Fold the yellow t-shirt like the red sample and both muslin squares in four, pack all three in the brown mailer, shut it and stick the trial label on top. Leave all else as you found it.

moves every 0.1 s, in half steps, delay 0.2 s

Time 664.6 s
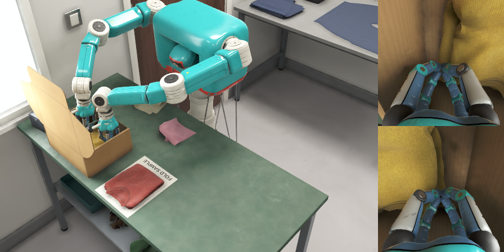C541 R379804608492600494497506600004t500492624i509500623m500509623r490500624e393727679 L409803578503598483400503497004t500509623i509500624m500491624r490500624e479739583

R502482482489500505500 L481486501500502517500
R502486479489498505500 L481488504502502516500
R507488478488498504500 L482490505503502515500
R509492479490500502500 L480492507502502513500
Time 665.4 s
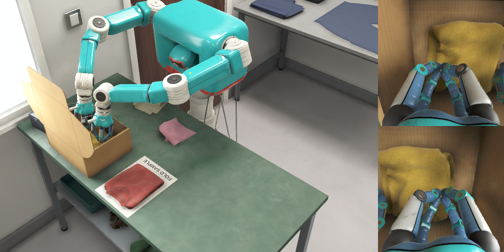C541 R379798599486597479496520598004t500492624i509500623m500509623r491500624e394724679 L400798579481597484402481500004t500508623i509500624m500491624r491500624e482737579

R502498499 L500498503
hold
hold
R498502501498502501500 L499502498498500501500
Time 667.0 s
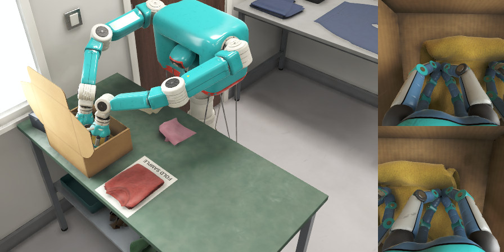C541 R375809592478593470493530595004t500492624i509500623m500509623r491500624e396732676 L393809575470593477405470503004t500508623i509500624m500491624r491500624e480744583

Lm500501499
Rr501500500
hold
hold
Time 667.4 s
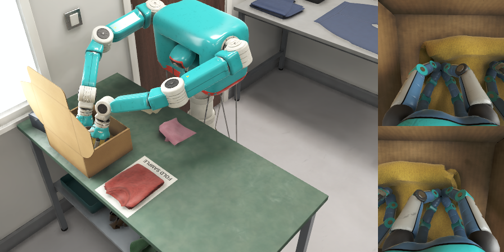C541 R375811591477592468493531595004t500492624i509500623m500509623r491500623e397734675 L393811574469592475405469503003t500508623i509500624m500492623r491500624e479745584

Lr502500499
Rr501500499
R500500500
R497500500498500501500m500499500 L498498497500500503500
R495500496497500502500 L495498493498500504500
R493500493496500505500 L494498492495500503500r501500500
R491500491496500505500r502500500 L493498493495500503500
R491500491495500506500 L493498493496500505500
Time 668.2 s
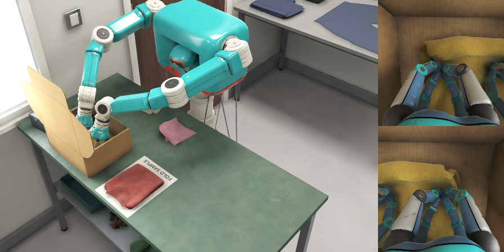C541 R374811591476591467493532594003t500492624i509500623m500508623r491500623e397734675 L392811573468591475405468503003t500508623i509500624m500492623r491500623e480745584

R491500491493500505500 L491498491495500506500r501500499
R491500491493500505500 L493500490493500505500
R490502490495500506500 L493498490493500505500
R490502490495500506500 L492498489495498506500r502500499
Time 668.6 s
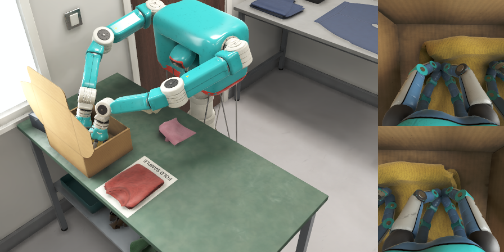C541 R372811589473589464492535593003t500492624i509500623m500508623r492500623e398735674 L390811571465589471407464505003t500508623i509500624m500492623r491500624e479745585

R493502490495500506500 L492498489495498506500
R491502491495500506500 L491500491496500505500
R491502491495500503500 L493500493495500503500
R491502491495500503500r500500499 L493500493495500503500
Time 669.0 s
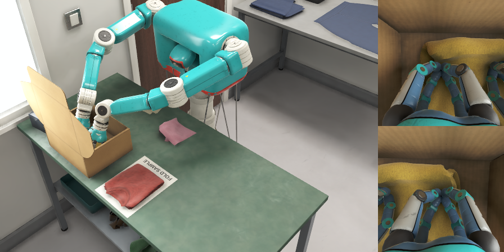C541 R370811587469586460490539592003t500492624i509500623m500508623r492500623e399736674 L388811569462586467408461505003t500508623i509500624m500492623r491500623e479746586

R493502493496500505500 L493498493496500505500
R495502496
Rm500501500 L500498497498500501500
Rr501500500 Lm500500501
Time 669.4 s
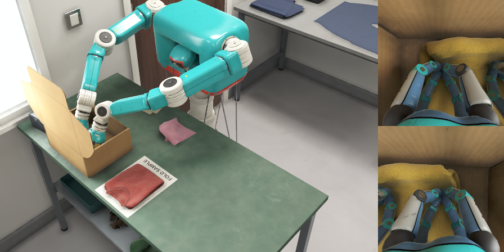C541 R368811585466584457489542590003t500492624i509500623m500508623r492500623e400737673 L386811567459584465409458507003t500508623i509500624m500492623r491500623e478747587

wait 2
Lr502500499
Rt500497500i503500500m500504501r497500501 Lt500503500i502500499m500497500r499500499
R501492502500498500500t500488500i511500500m500514501r487500501 L500488500t500511500i511500500m500487500r490500500
R501480502t500481500i519500500m500526500r476500500 L501476502t500519500i519500499m500476499r478500499
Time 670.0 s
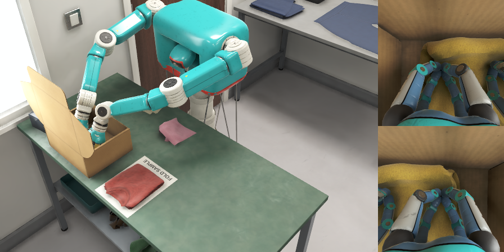C541 R368811585466584457489542590003t500492624i509500623m500508623r492500623e400737673 L386811567458584464410458507003t500508623i509500624m500492624r491500623e478747587

R501468502t500480499i521500500m500531498r469500498 L504466502t500520500i521500500m500470498r476500500
R505458504i515500500m500528497r472500497 L505458504m500481499r483500500
R506452505502500499500t500493500m500517498r483500498 L507454503502500496500m500493500r492500501
R506450505505500497500m500500501r499500501 L508450504504500495500m500501501
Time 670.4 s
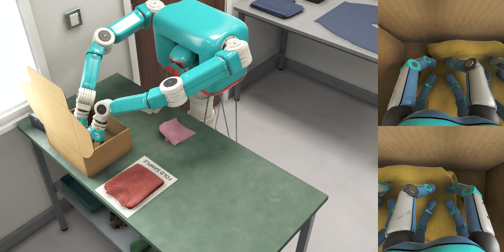C541 R368808585466584457488542590038t500475624i523500623m500526623r475500623e399735674 L387807567458584464409458507037t500525624i523500623m500474623r476500622e479744585

R507448510507500495500m500493502r507500502 L511448505505500494500
R509444513507500495500m500491502 L515446507505500494500
R510446515507500495500r506500501 L516446508505500494500
R513448515505500494500 L518446512505500494500
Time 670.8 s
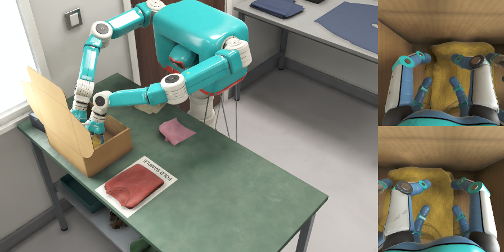C541 R369797586468586460489539591057t500468623i531500623m500538622r462500622e396727676 L388797567461586466408461506051t500531623i532500623m500467623r468500623e480738581

R514452517507500495500 L520452511505500494500
R514454520507500495500 L522454511505500494500
R515458518507500495500 L522460511505500494500
R513464518505502497500 L520464511504498495500
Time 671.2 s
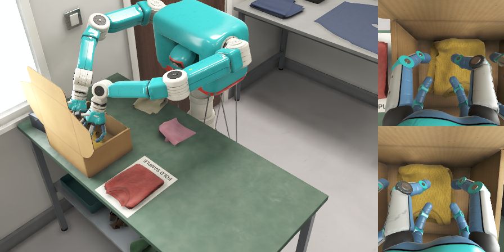C541 R371787589471589464491535593051t500468624i531500623m500532623r468500623e394719678 L392786569465589470406465505050t500531623i532500623m500468623r468500623e482731578

R513470515505500497500 L518470512502500496500
R510478515 L516478508503500498500
R507486507502500499500 L509486506
R502492503
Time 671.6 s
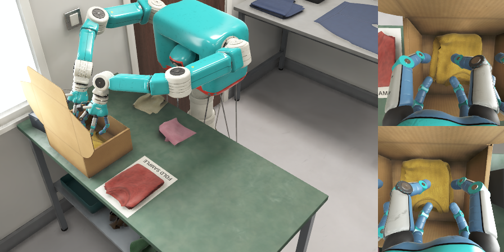C541 R374779593474591467492532595051t500468624i531500623m500532623r468500623e393713681 L396779572469591472405468503050t500531623i532500623m500468623r468500623e484726575

hold
hold
R509492509500504497500t500497499i504500500m500503500r497500500 L511492505500502497500t500503500i503500500m500497500r497500500
R514486517502506496500t500489499i512500500m500511500r488500500e499482506 L519488509501504494500t500512500i511500500m500489500r489500500
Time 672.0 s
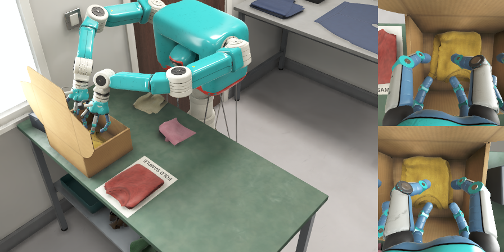C541 R375778594474591468492531595051t500468624i531500623m500532623r468500623e393712682 L397777572469591473405469503050t500531623i532500623m500468623r468500623e485725574

R518482522504508495500t500481500i520500500m500519500r480500500e500476510 L522484511501506494500t500520500i519500500m500481500r481500500
R523482525504508495500t500475500i526500500m500525500r474500500 L526482513503508493500t500525500i525500500m500475500r475500500
R525482529504510492500t500473500i528500500m500528500r472500500 L529480514503510493500t500527500i528500500m500472500r472500500
R527480532506512491500t500479500i524500499m500525499r476500499 L533480516501510492500t500521500i525500499m500475500r475500499
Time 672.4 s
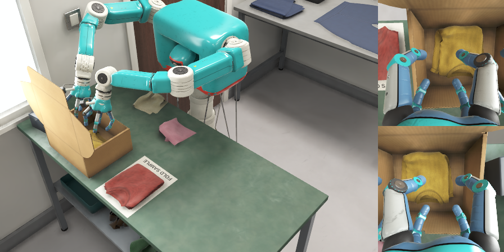C541 R378775598476593471498529596076t500455623i544500624m500544623r456500623e393709683 L401775574472593475404472506076t500546624i544500624m500456623r456500624e486724573

R533478536506512491500m500516499 L537480518503510490500
R535478539506514491500t500493499 L541480520505512489500t500507499
R538478540508514490500t500497500m500502500r497500500 L542482522505512489500
R540480543508516490500i501500500 L545482522505512489500
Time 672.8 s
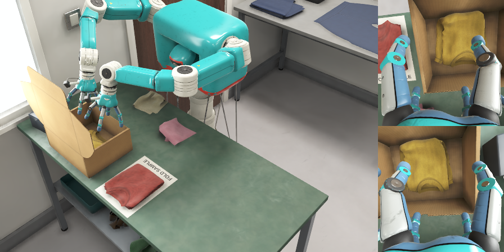C541 R384772605480595477508525596126t500430623i571500623m500572623r429500623e392704687 L408772578476595479403478513126t500570624i571500623m500428623r428500623e490721569

R542482546506516488500 L549484524504514488500
R545484549508516487500 L550486526504514488500
R549488551509518489500 L551488528505514487500
R551492552509518489500 L553490526505514487500
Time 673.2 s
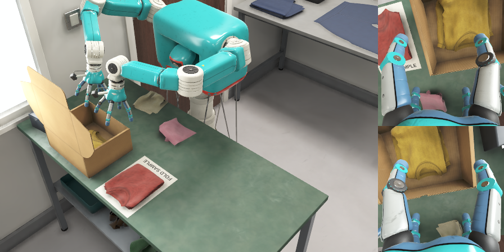C541 R393768615485598484521519596126t500427623i573500623m500573623r427500623e391699693 L419769583482597484404486522126t500573623i573500623m500427623r427500623e495719565

R552496554506516491500e500476524 L556492527504516488500
R555498557504516492500 L557496528505516489500
R558500557504516495500 L558500530504516492500
R558502555504516495500 L557502528503516493500
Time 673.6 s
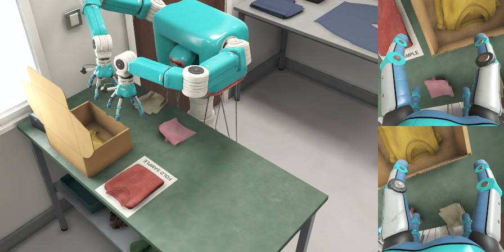C541 R404768626491599490535512593126t500427623i573500623m500573623r427500623e390694698 L430767589490599489406494533126t500573623i573500623m500427623r427500623e499717562

R560504553504516495500 L557504528504518495500
R560506553504516495500 L555506530504518495500
R560508553502516496500 L555508530504516495500
R560512553502516496500e509480506 L555512530504516495500
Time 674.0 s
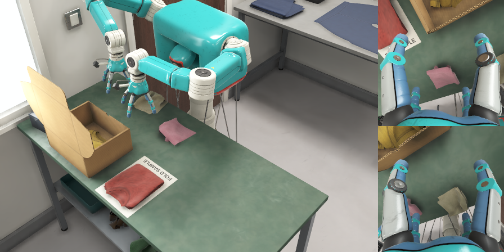C541 R417769638493600494546509588126t500427623i573500623m500573623r427500623e390689702 L443769595493599493411497545126t500573623i573500623m500427623r427500623e505718558

R557512550504514495500 L552512529504516495500
R559514549504514495500 L552514529504514495500
R555514547502512496500 L549516524502512496500
R550514543502512496500 L546516524502514496500
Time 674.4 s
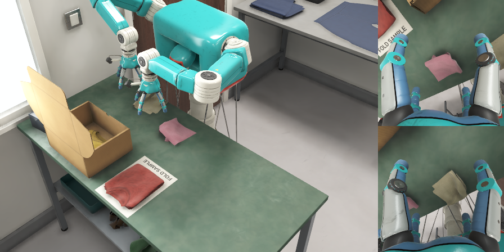C541 R429772650496600497557505582126t500427623i573500623m500573623r427500623e392686704 L455772601496600496417499556126t500573623i573500623m500427623r427500623e510719555

R550516540502512496500 L543516523502514496500
R546516538502510496500 L539516521502510496500
R541514534502508496500e515494480 L535514519502510496500
R537514532502508499500 L531514520503510498500
